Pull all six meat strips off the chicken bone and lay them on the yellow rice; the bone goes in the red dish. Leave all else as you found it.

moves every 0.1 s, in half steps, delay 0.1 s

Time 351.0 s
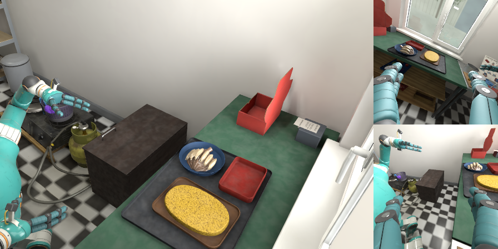C539 R400694387521537590597501477126t500425646i512574647m488574647e366724284 L394685499586518451459465416126t500575645i512426647m488426647e302729558

hold
B500501499
B501505498
B501510496
B502514493
B502518491
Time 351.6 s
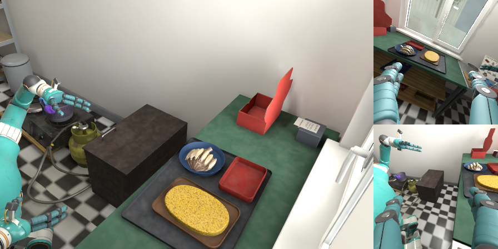C539 R400694389522537590597501476126t500425646i512574647m488574647e364724287 L395685502585518451459465416126t500575645i512426647m488426647e304729562

B503523489
B503526488
B504529486
B504532485
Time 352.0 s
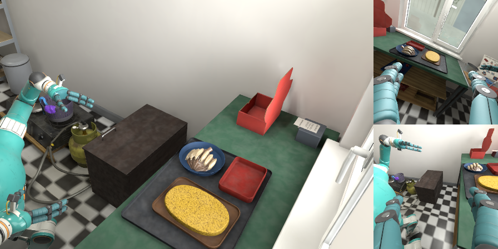C539 R399694395525537590596501473126t500425646i512574647m488574647e360724294 L397685508584518448456465417126t500575645i512426647m488426647e308729570

B504534484
B505535483
B505537482
B505537482
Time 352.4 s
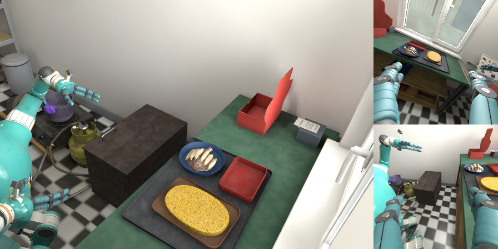C539 R397694406529537588595501468126t500425646i512574647m488574647e354724307 L401685519581518444452465419126t500575645i512426647m488426647e315729585

B505536483
B505535483
B504534483
B504533484
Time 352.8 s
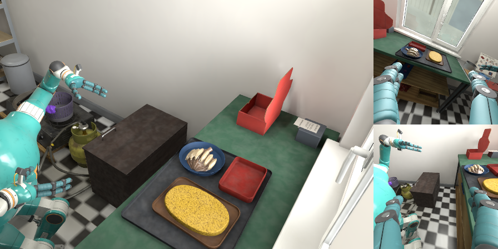C539 R396694419534537586593501463126t500425646i512574647m488574647e346724325 L407685531578518439447465422126t500575645i512426647m488426647e326729604

B504530486
B503526488
B503522489
B502519491
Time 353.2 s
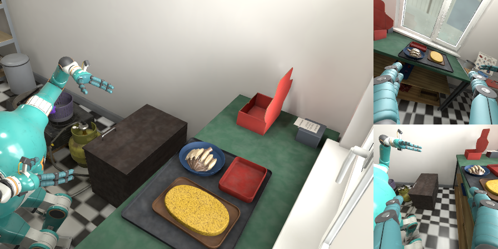C539 R396694429538537585591501459126t500425646i512574647m488574647e342724335 L411685540575518436444465425126t500575645i512426647m488426647e333729616

B502515493
B501510495
B501506497
hold
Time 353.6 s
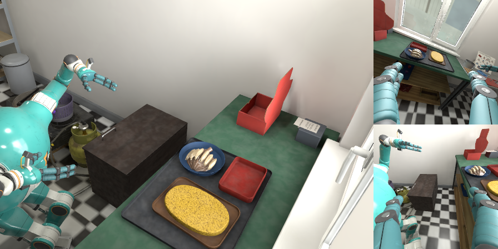C539 R396694433540537584590501457126t500425646i512574647m488574647e340724340 L414685544574518435443465426126t500575645i512426647m488426647e336729621

hold
hold
hold
hold
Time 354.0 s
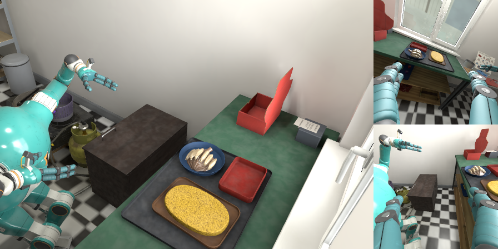C539 R396694433540537584590501457126t500425646i512574647m488574647e340724340 L414685544574518435443465426126t500575645i512426647m488426647e336729620

L498496514500494500500
L498492530500490500500
L498490543500486500500
L500488550500484500500
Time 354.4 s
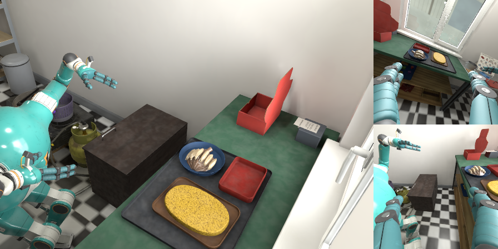C539 R396694433540537584590501457126t500425646i512574647m488574647e340724340 L413684549577518438446465423126t500575645i512426647m488426647e335730620

L500490544500486500500
L501492533500488500500
L501496518
hold
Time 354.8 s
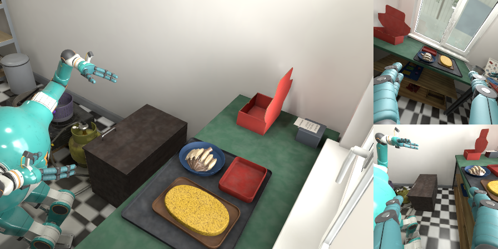C539 R396694433540537584590501457126t500425646i512574647m488574647e340724340 L414682558583517446454465418126t500575645i512426647m488426647e332731620

hold
hold
R500496500 L498496499
R498486499e504492500 L498488499e511494500
R497474501e505480502 L497474501e518486499
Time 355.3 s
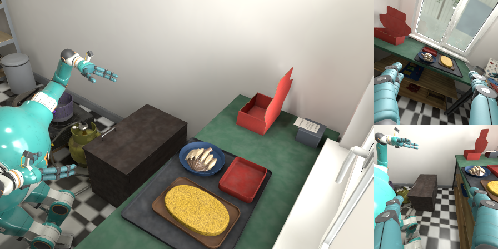C539 R396694433540537584590501457126t500425646i512574647m488574647e341724340 L413682558583518446454465418126t500575645i512426647m488426647e332731620

R499464502e504468502 L499462502e520474500
R500454500e504458502 L500454500500500500500e522464501
R501444498500500500500e506450501 L498444499e524456504
R500446500e504450500 L500446500e521456503
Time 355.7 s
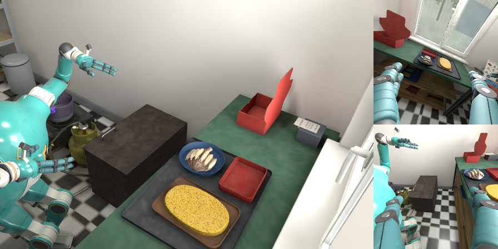C539 R396684433540537584590501457126t500425646i512574647m488574647e342717340 L413672558583517446454465418126t500575645i512426647m488426647e337726620

R500452500e502454501 L500452500e514458502
R500456500e499458502 L500456500e509462500
R500456500501500498500e499456502 L500454500501500498500e509460500
R500456500e497458501 L500456500e509462500
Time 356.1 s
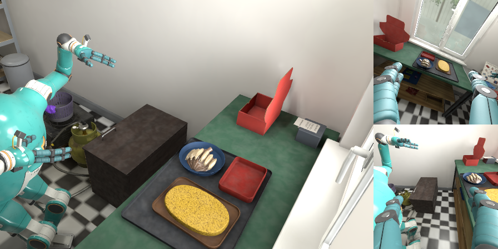C539 R396673433540537584590501457126t500425646i512574647m488574647e343706340 L413661558583517446454465418126t500575645i512426647m488426647e340716620

R500460500e497460501 L500460500e507464499
R498456499e499456502 L498456499e509460500
R500458500e499458502 L500458500e509462500
R500460500e497458501 L500462500e508464497
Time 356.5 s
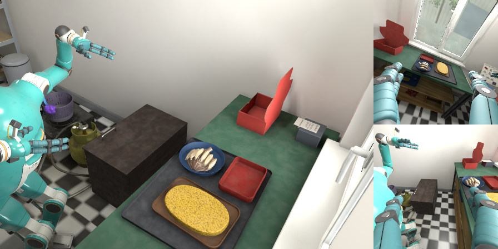C539 R395663433540537584590500457126t500425646i512574647m488574647e342694341 L413650558583517446454466418126t500575645i512426647m488426647e343705620

R500464500e497460501 L500464500e506468496
R502472501e495468502 L503472499e504474495
R503484499499500502500e495480502 L504486500499500502500e505486493
R503498499e499494502 L503498499e508498492
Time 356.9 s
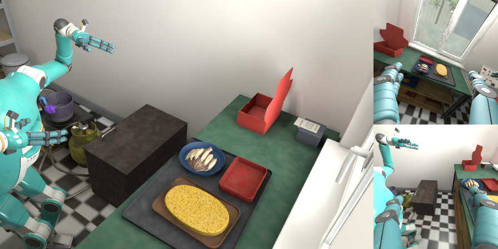C539 R396656433540537584590500457126t500425646i512574647m488574647e341688341 L413644558583517446454466418126t500575645i512426647m488426647e344700619

hold
hold
hold
hold
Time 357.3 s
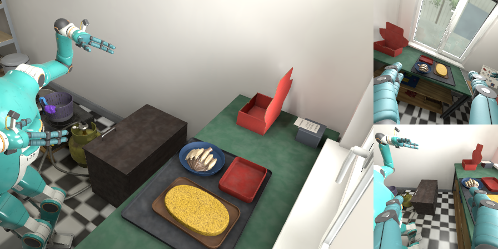C539 R396657433539537584590501457126t500425646i512574647m488574647e341688341 L413645558582517446454465418126t500575645i512426647m488426647e345701619

hold
R503498499
R509500500501502498500
R516500498502504496500
R521500498501506494500
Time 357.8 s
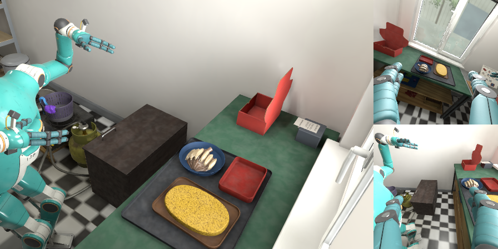C539 R397657433540537584590500456126t500425646i512574647m488574647e341688341 L413645558582517446454465418126t500575645i512426647m488426647e345700619

R528498495500508491500e508506501
R533498495500508489500e512510503
R540500494501510487500e509506504 L502500501
R547500492500512485500e508508501
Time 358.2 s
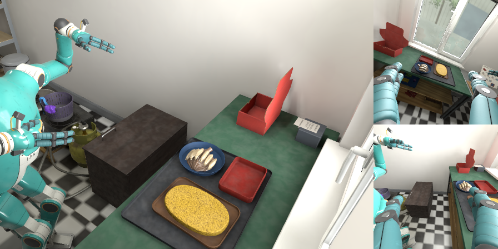C539 R403657432546534582588495452126t500425646i512574647m488574647e343689342 L413645558582517446454465418126t500575645i512426647m488426647e344700619

R552500492501512483500e512510503
R554500491500512480500e510512502
R557498490499514478500e512512503
R559496489498516475500e514514504
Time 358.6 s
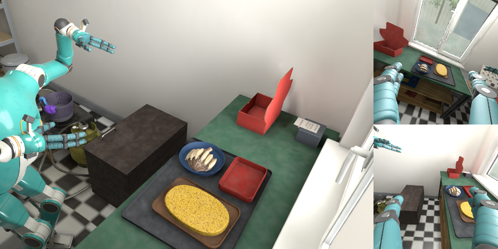C539 R414657430557527578582485445126t500425646i512574647m488574647e345691342 L414645558582517446454465418126t500575645i512426647m488426647e345700619

R561496490495514472500e517512505
R561494490494514469500e517514505
R561492490493514466500e517516505
R561486492489514460500e519514506
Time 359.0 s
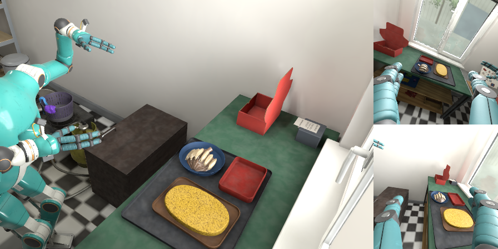C539 R428655428569516570571467438126t500425646i512574647m488574647e349693343 L414645558582517446454465418126t500575645i512426647m488426647e345700619

R557480495488512453500e522514510
R553474499484512447500e524516511
R547470503479512443500e527516512
R538462508475510434500e529516513
